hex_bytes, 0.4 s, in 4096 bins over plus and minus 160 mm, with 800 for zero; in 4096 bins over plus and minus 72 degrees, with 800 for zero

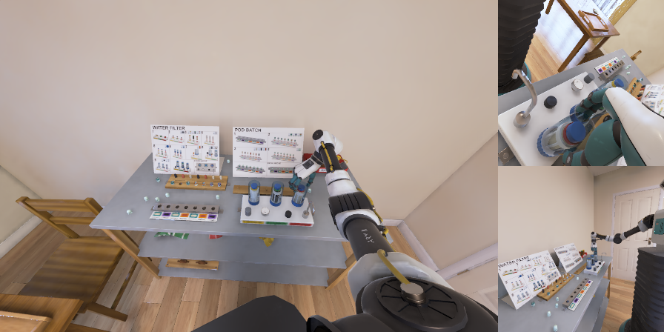R 241 571 526, -1 100 0, -94 -1 -34, 61, tips 15 9 125, 24 84 126, 6 85 126, -10 40 66, -21 39 59. Base. Head -22 40. Camera 723, 0 65 76, 100 0 0

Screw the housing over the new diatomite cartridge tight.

8088007FA7F97FE7F964380181D8008007E78008007DB800800800800800800800800800800800800
